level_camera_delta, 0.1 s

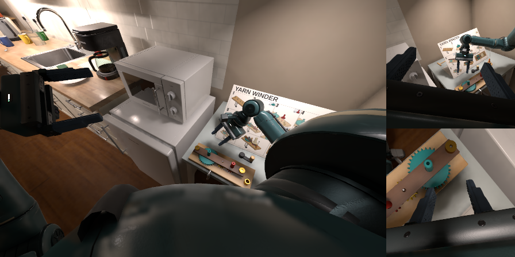R 117 486 369, -50 86 -1, -45 -25 86, 52. L -223 159 238, 89 7 44, 39 38 -84, 110. Base. Head -28 49. Camera 1419, 0 75 66, 100 0 0

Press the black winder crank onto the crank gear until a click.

R542511493488530501500 L500500500 B500500500
